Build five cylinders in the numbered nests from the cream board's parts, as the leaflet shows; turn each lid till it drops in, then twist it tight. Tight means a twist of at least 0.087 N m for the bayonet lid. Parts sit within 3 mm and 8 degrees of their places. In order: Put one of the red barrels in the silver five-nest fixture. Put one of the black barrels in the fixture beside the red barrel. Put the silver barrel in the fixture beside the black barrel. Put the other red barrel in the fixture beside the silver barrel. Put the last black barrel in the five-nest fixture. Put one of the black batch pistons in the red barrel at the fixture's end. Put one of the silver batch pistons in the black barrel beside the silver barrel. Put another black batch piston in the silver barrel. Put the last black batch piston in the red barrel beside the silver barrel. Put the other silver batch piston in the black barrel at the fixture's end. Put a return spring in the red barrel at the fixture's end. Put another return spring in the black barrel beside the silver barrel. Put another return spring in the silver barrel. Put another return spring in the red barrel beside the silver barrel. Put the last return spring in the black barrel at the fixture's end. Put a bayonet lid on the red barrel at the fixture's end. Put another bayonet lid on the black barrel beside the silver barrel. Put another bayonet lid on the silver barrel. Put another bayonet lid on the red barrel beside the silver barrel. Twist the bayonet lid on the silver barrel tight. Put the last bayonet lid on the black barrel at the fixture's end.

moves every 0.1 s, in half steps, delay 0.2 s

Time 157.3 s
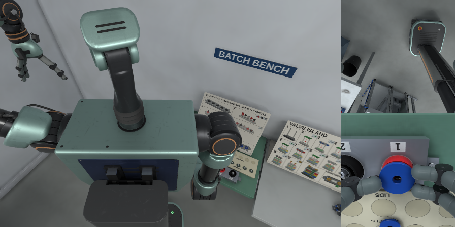C548 R537764398502600499410502543031t500474630i512521631m488522631e535692320 L380614397500600500600500499126t500575645i512426647m488426647e358560321

R504494499511588499500
R503498499515592499500
R503502499515574499500
R499502496508542501500
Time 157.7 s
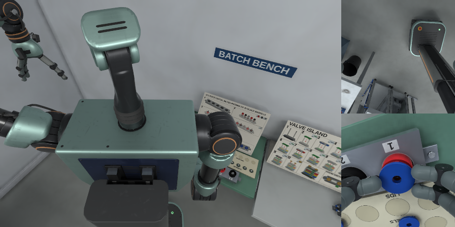C548 R537763398503600503439500579031t500474630i512521631m488522631e535692317 L380614397500600500600500500126t500575645i512426647m488426647e358560321

R498502493499514502500
R501502496492502504500
R504502499488500504500
R504502501490498505500
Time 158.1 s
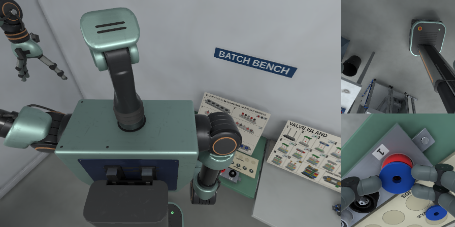C548 R537764397504600505462496592031t500474630i512521631m488522631e535692317 L380614397500600500600500499126t500575645i512426647m488426647e358560321

R499500502492498506500
R500500500
R503500499497500501500
R503500497
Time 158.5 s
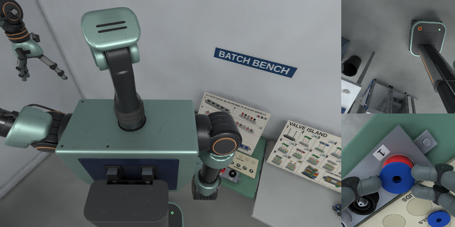C548 R537765398501600499461501592031t500474630i512521631m488522631e536692320 L380614397500600500600500499126t500575645i512426647m488426647e358560321

hold
hold
R501504496500504500500
R501506496500510500500
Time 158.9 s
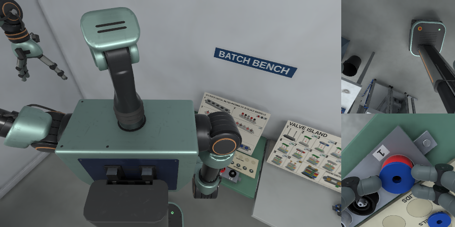C548 R537765398500600498461502592031t500474631i512521631m488522631e537692321 L380614397500600500600500499126t500575645i512426647m488426647e358560321

R503506497500536500500
R503506497500562500500
R503508497500580500500
R503510497500584500500
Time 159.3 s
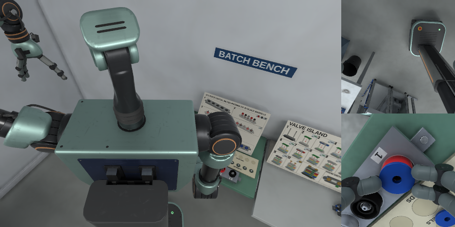C548 R537765398500600498485502599031t500474630i512522631m488522631e537692321 L380614397500600500600500499126t500575645i512426647m488426647e358560321

R504510495499582502500
R504510495499574502500i500486494m500486495
R504510495498560499500
R504510495498548499500
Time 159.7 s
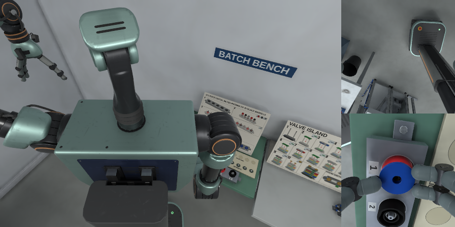C548 R537765398498600499542502591031t500474630i512522631m488522631e538692321 L380614397500600500600500499126t500575645i512426647m488426647e358560321

R504510495499534502500
R504510495499524502500
R502510494500518500500
R502510494498514499500
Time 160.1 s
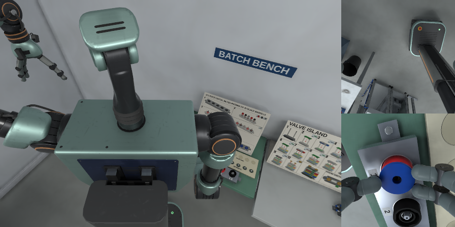C548 R537765398498600499564502577031t500474630i512522631m488522631e539692321 L380614397500600500600500499126t500575645i512426647m488426647e358560321

hold
hold
R503500499500500500500
hold
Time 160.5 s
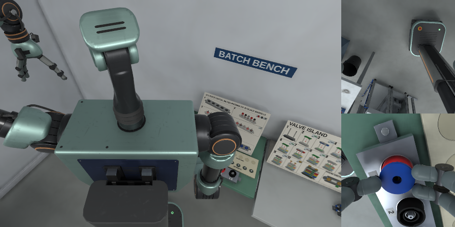C548 R537765398498600499568502573031t500474630i512522631m488522631e539692321 L380614397500600500600500499126t500575645i512426647m488426647e358560321

hold
hold
R503498499
hold
hold
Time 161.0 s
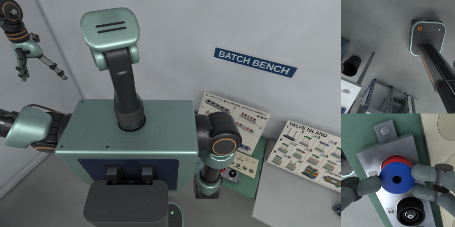C548 R537765398498600499568502573031t500474630i512522631m488522631e539692321 L380614397500600500600500499126t500575645i512426647m488426647e359560321

R501500498
Rt500517491i500487494m500487494
Rt500509496i500493497m500493497
Rt500499500i500500501m500500501
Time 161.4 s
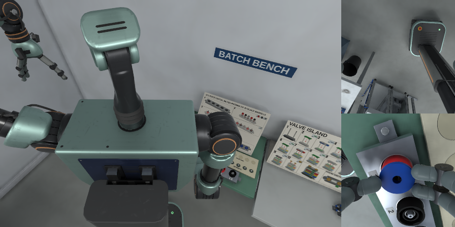C548 R538765398498600499568502573031t500474630i512522631m488522631e538692321 L380614397500600500600500499126t500575645i512426647m488426647e359560321

Rt500498500i500502500m500502500
Rt500497500i500503500m500503500
Rt500495500i500505500m500505500
Rt500494500i500509500m500508500
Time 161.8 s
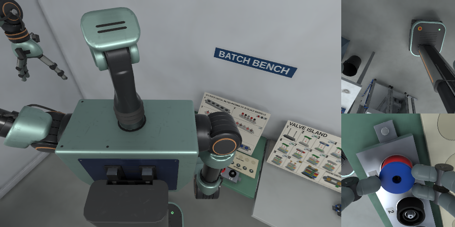C548 R537765398498600499568502573034t500472630i512523631m488523632e538692320 L380614397500600500600500499126t500575645i512426647m488426647e359560321

Rt500496499i500507499m500507499
Rt500499499m500504499
R503496497
R502490494
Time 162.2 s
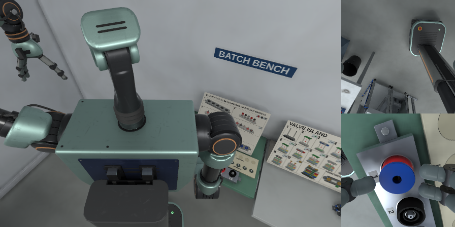C548 R537765398498600499568502573047t500467629i512531631m488531631e538692320 L380614397500600500600500499126t500575645i512426647m488426647e359560321

R505484497500498500500
R508478507500492500500
R522480529502472501500
R538490555502446501500
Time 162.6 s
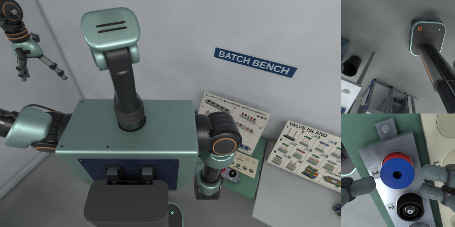C548 R538762398498600499566502575047t500468629i512531631m488531631e539692320 L380614397500600500600500499126t500575645i512426647m488426647e359560321

R554498577502422501500
R562500591503410499500
R559504583503418499500
R546508564503436499500
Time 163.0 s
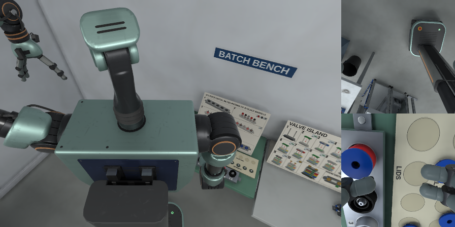C548 R548761413499600499521501598047t500468629i512531631m488531631e548692335 L380614397500600500600500500126t500575645i512426647m488426647e358560321

R526512534503462499500
R511514512503484499500
R503510499
R501504498
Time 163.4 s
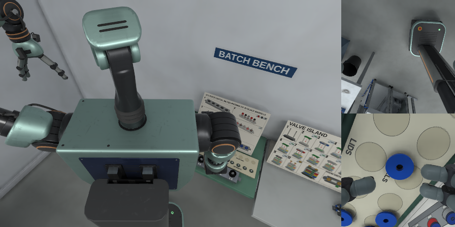C548 R555764423500600500489500599047t500468629i512531631m488531631e551690345 L381614397500600500600500500126t500575645i512426647m488426647e358560320

R500500500500500500500
hold
hold
hold
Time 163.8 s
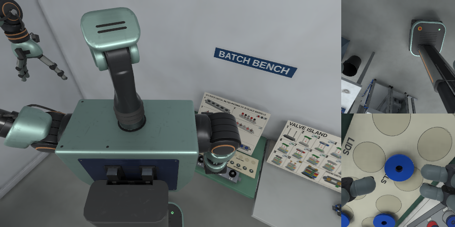C548 R555765423500600500489500599047t500468629i512531631m488531631e551690345 L380614397500600500600500499126t500575645i512426647m488426647e358560321

R501504496
R501512498
R501524498
R500530500
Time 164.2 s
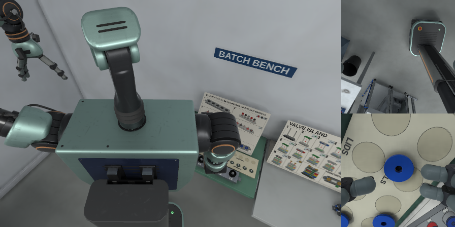C548 R555766423500600500489500599047t500468629i512531631m488531631e550690346 L380614397500600500600500500126t500575645i512426647m488426647e358560321

R501528498
R501516498
R501506498
hold
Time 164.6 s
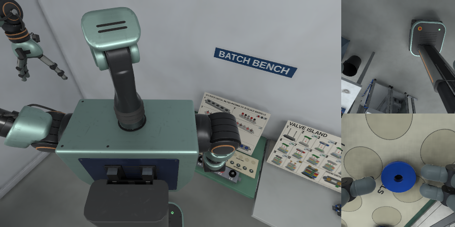C548 R555771423500600500489500599047t500468629i512531631m488531631e550690347 L381614397500600500600500499126t500575645i512426647m488426647e358560321

hold
Rt500503500i500495500m500495500
hold
Rt500507500i500495500m500495500
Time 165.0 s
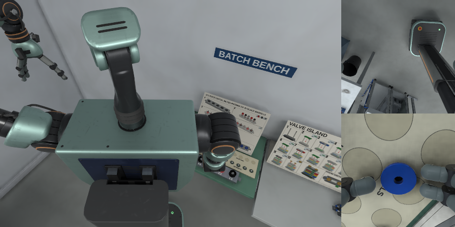C548 R555772423500600500489500599045t500468629i512530631m488530631e550690347 L380614397500600500600500499126t500575645i512426647m488426647e358560321

Ri500495500m500495500
Ri500495500m500495500
Rt500502500i500495500m500495500
Rt500497500i500495500m500499500
